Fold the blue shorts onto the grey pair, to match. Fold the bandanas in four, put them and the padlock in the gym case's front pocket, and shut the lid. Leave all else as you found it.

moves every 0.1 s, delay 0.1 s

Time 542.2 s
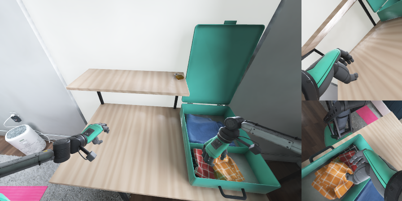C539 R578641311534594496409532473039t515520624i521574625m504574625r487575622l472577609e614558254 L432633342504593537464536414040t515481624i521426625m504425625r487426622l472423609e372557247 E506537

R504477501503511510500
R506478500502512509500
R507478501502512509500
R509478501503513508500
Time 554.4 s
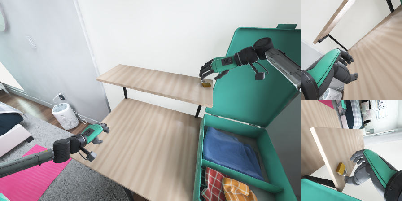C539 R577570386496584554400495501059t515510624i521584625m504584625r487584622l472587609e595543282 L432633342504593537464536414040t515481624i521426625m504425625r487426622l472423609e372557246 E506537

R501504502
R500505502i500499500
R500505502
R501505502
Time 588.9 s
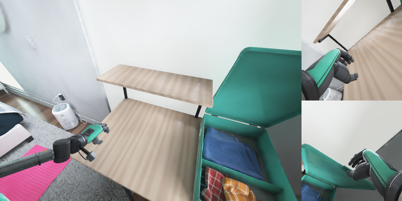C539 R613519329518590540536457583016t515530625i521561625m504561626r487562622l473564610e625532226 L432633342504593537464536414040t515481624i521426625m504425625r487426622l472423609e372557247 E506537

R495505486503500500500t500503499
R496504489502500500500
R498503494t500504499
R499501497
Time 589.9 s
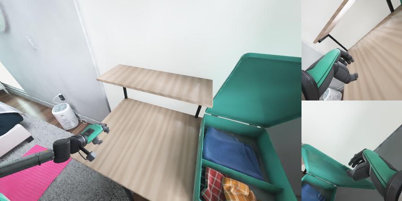C539 R610521323519588543535453581015t515532624i521561625m504561626r487562622l473564610e624530214 L432633342504593537464536414040t515481624i521426625m504425625r487426622l472423609e372557247 E506537

R497499507500499500500 B497501495
R496499509501499500500t500503500 B497501493
R494500511500498500500 B496501491
R493500514500498500500t500503499 B495501489
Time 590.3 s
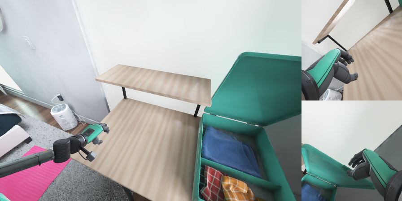C539 R609521326518588543534453581014t515532625i521561625m504561626r487562622l473564610e625531217 L431633342504593537464536414040t515481624i521426625m504425625r487426622l472423609e372557247 E506537

R493500516500497500500 B494501488
R492500517500497499500 B493501486
R491500518500497499500t501502499 B493502485
R489500520501497500500 B492502483
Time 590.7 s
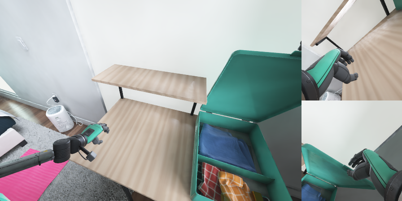C539 R606521332517588544531453583013t514533624i521561625m504561626r487562622l473564610e625532225 L432633342504593537464536414040t515481624i521426625m504425625r487426622l472423609e372557247 E506537

R488499523501496500500 B491502482
R487499524500496500500 B490502480
R486499524500496500500t501502500 B490502479
R484500525500496500500 B490502478
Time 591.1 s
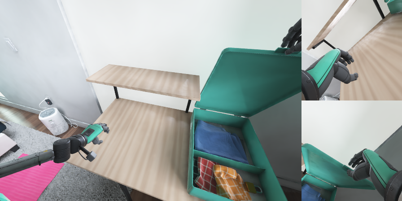C539 R602521341514588545526453584013t514533624i521561625m504561626r487562622l473564610e624535236 L432633342504593537464536414040t515481624i521426625m504425625r487426622l472423609e372557246 E506537

R484500526501496500500e493503526 B490502478
R483500527501495500500t501502500e492502525 B489503477
R481499528500495500500e490501527 B488503476
R480499528500495500500 B488503475
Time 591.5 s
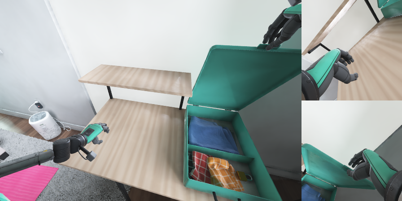C539 R595521352511588546521453586014t515533624i521561625m504561626r487562622l473564610e621536247 L431633342504593537464536414040t515481624i521426625m504425625r487426622l472423609e372556247 E506537

R480499527501495500500 B488502475
R480501528501495500500t501502499 B488502475
R480500528500495500500 B488503475
R479499527500495500500 B488503474
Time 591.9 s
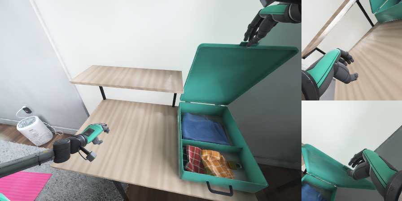C539 R587521364508588546515453587014t515532625i521561625m504561626r487562622l473564610e616537259 L432633342504593537464536414040t515481624i521426625m504425625r487426622l472423609e372557247 E506537

R477499527501495500500 B488503474
R477500526501495500500 B488503475
R478500524501495500500 B488503476
R478499524500495500500 B488502476
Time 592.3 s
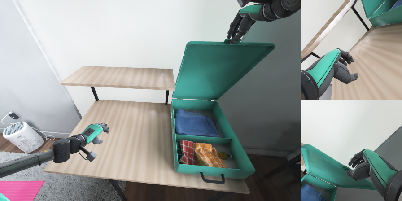C539 R578521375504588547508453588014t515532624i521561625m504561626r487562622l473564610e609536269 L432633342504593537464536414040t515481624i521426625m504425625r487426622l472423609e372557247 E506537

R478499523500496500500 B489502476
R478500522501496500500 B489502477
R479500521501496500500 B490502478
R479499519501496500500 B490502479
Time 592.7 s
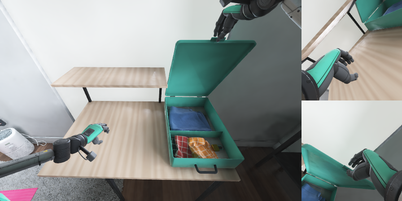C539 R569521385501588547502453588014t516532624i521561625m504561626r487562622l473564610e601535278 L431633342504593537464536414040t515481624i521426625m504425625r487426622l472423609e372557247 E506537

R481499518500496500500t499502500 B491502481
R482500517500496500500 B491502482
R483500515501497500500t499503500e486493510 B492502483
R484500514501497500500 B492502484
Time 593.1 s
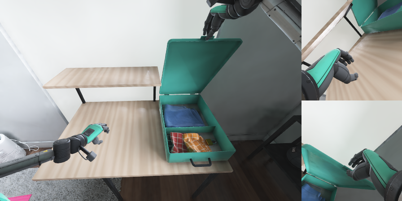C539 R561521393498589547497453588015t515532625i521561625m504561626r487562622l473564610e593534284 L432633342504593537464536414040t515481624i521426625m504425625r487426622l472423609e372557247 E506537

R486500512t500503499 B493502486
R487500511500498500500 B494501488
R489500509500498500500 B495501489
R491500508500498500500t500502499 B496501491
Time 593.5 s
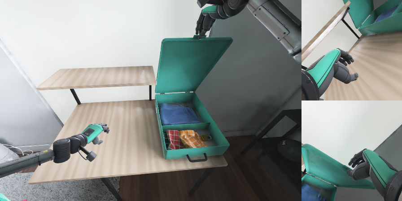C539 R554521398497588547494453588014t515533624i521561625m504561626r487562622l473564610e588531287 L432633342504593537464536414040t515481624i521426625m504425625r487426622l472423609e373557247 E506537

R493500506 B496501493
R494499505500499500500 B497500495
R496499503 B498500496
hold
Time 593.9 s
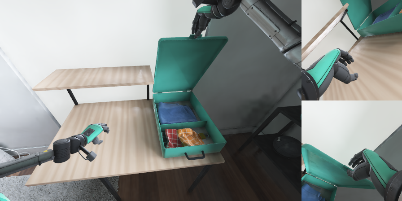C539 R551521401496588546492453588014t515533624i521561625m504561626r487562622l473564610e584530289 L432633342504593537464536414040t515481624i521426625m504425625r487426622l472423609e373557246 E506537

hold
hold
Rt500502500
hold
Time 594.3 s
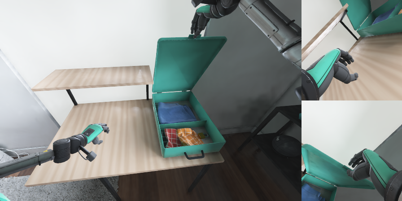C539 R551521401496588547492453588014t515533624i521561625m504561626r487562622l473564610e584530289 L432633342504593537464536414040t515481624i521426625m504425625r487426622l472423609e372557247 E506537

hold
Rt500501500
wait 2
R500500499
R500501498
R501503495501499501500
R502505491502499502500
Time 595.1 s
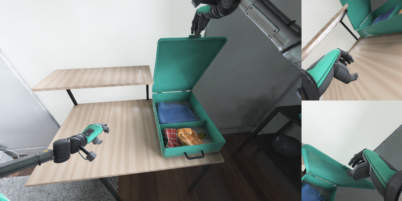C539 R551521401496588547492453588014t515532625i521561625m504561626r487562622l473564610e584531289 L432633342504593537464536414040t515481624i521426625m504425625r487426622l472423609e372557247 E506537

R503508486502498504500
R503510482502498504500
R504511480503497505500
R504512480503497505500t499502499
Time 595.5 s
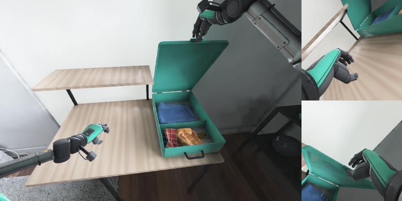C539 R551525394491586550492450586014t515532625i521561625m504561626r487562622l473564610e591536285 L432633342504593537464536414040t515481624i521426625m504425625r487426622l472423609e372557247 E506537

R504513480502497505500
R503513480501497505500
R503513480501497505500
R504513481501497505500
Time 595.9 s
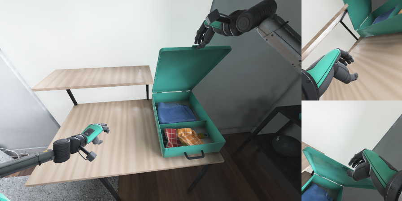C539 R552530386483584552492446584014t515532624i521561625m504561626r487562622l473564610e600543278 L432633342504593537464536414040t515481624i521426625m504425625r487426622l472423609e372557247 E506537

R504513481501496505500
R504514481501496505500
R503514481501497505500
R503514482501497505500e516507477
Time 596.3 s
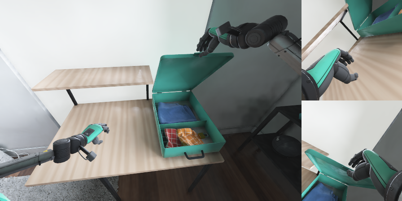C539 R553536378475581553492444582015t515532624i521561625m504561626r487562622l473564610e607549270 L432633342504593537464536414040t515481624i521426625m504425625r487426622l472423609e372557247 E506537

R504515482502497505500e516505476
R504516482502497505500t500503500
R503516482501496505500
R503515483501496505500
